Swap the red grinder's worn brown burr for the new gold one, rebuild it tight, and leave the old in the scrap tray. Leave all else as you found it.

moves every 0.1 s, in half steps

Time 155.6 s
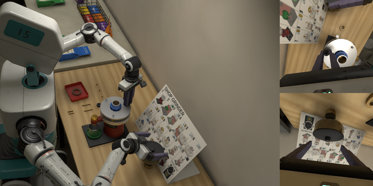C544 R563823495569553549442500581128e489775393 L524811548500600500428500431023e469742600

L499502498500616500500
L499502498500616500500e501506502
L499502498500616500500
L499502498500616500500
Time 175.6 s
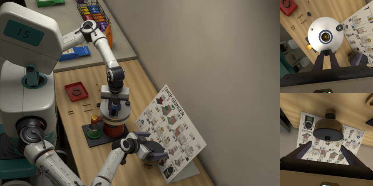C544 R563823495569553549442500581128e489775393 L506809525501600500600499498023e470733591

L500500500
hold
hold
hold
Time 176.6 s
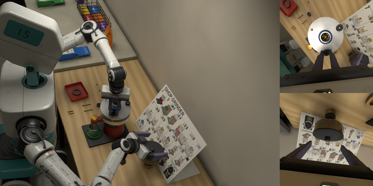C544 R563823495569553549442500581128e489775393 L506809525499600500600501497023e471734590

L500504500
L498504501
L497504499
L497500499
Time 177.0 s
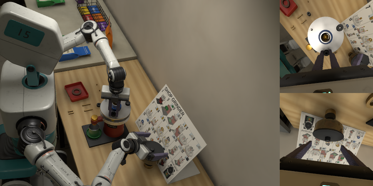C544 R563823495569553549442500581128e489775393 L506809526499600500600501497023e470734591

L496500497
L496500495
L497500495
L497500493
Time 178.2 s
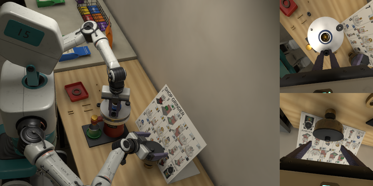C544 R563823495569553549442500581128e489775393 L507810525499600500600501497023e471734590

hold
hold
L498502496
L499506498
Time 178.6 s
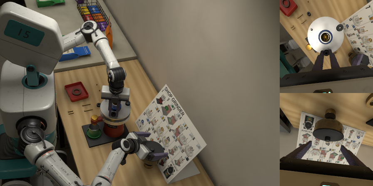C544 R563823495569553549442500581128e489775393 L506810525500600500600501497023e471734591

L501510497
L502512499
hold
hold
hold
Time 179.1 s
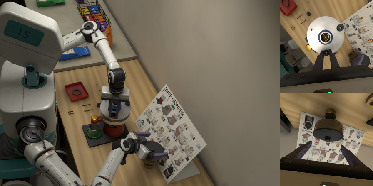C544 R563823495569553549442500581128e489775393 L506811526499600500600501497023e471734591

L501506497500550500500
L501506497500598500500
L501506497498616501500
L501506497498618501500
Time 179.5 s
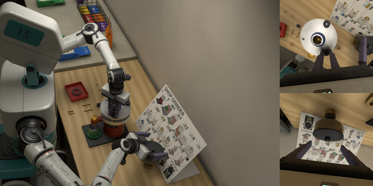C544 R563823495569553549442500581128e489775393 L506811526499600500582501443023e472738591

L501506497498618501500
L501506497498618501500
L501506497498618501500
L501506497498618501500
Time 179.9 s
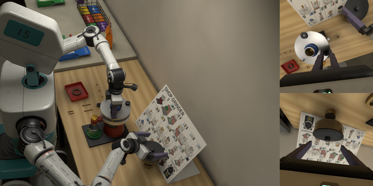C544 R563823495569553549442500581128e489775393 L506811526500600501507501400023e473742592

L501506497498618501500e502512504
L501506497498618501500
L501506497498618501500
L501506497498620501500
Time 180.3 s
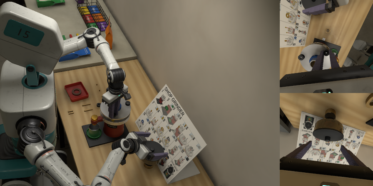C544 R563823495569553549442500581128e489775393 L506811526500600500427500432023e473745593

L501506497498620501500
L503506496499618503500
L503506496499618503500
L503506496498618501500
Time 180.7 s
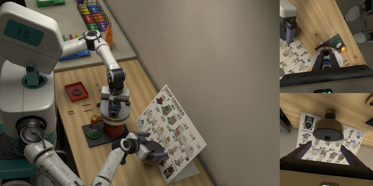C544 R563823495569553549442500581128e489775393 L507811526500600500401500515023e474749593

L501506497498618501500
L501506497498618501500
L501506497498618501500
L501506497498618501500e503506496
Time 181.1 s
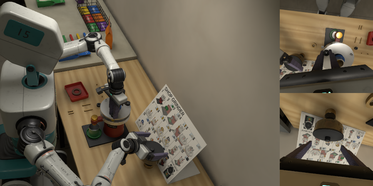C544 R563823495569553549442500581128e489775393 L507811526500600500449500586023e475751593

L501506497498618501500
L501506497498616501500
L501506497500600500500
L501506497500578500511
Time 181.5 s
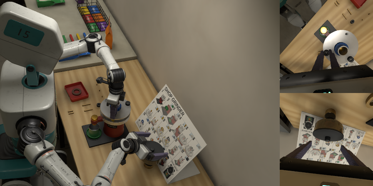C544 R563823495569553549442500581128e489775393 L507811526500600500529500596023e475753593

L501506497499546503500
L501506497501518502500
L501506497500506500500
hold
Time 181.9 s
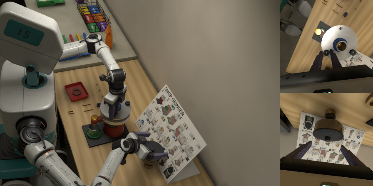C544 R563823495569553549442500581128e489775393 L507812525500600500549500587034e475754593

hold
hold
hold
hold
L500498500500450500500
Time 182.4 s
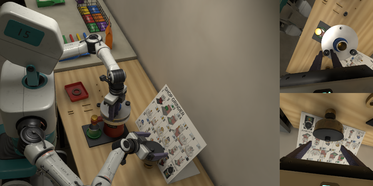C544 R563823495569553549442500581128e489775393 L507812525500600500545500589034e475754593

L500498500500402500500
L500500500500386500500
L500500500500384500500
L500500500500384500500e499486498
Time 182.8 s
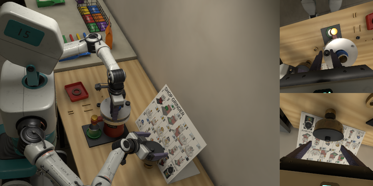C544 R563823495569553549442500581128e489775393 L507812525500600500461500592034e475752593

L500500500500384500500
L500500500500384500500
L500500500500384500500
L500498500500384500500
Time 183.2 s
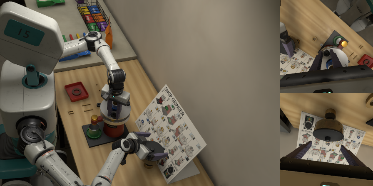C544 R563823495569553549442500581128e489775393 L507812525500600500407500538034e474750593

L500498500500384500500e497486499
L500500500500384500500
L500500500500384500500
L500500500500384500500
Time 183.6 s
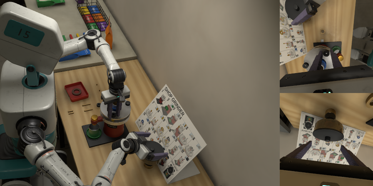C544 R563823495569553549442500581128e489775393 L507812525500600500418500443034e474747593

L500500500500384500500e496480500
L500500500500384500500
L498500501500384500500
L500500500500384500500
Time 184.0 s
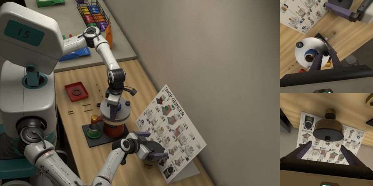C544 R563823495569553549442500581128e489775393 L507812525500600500493500400034e473743593

L500498500500384500500
L500500500500384500500
L500500500500388500500
L500500500501402502500e497478493
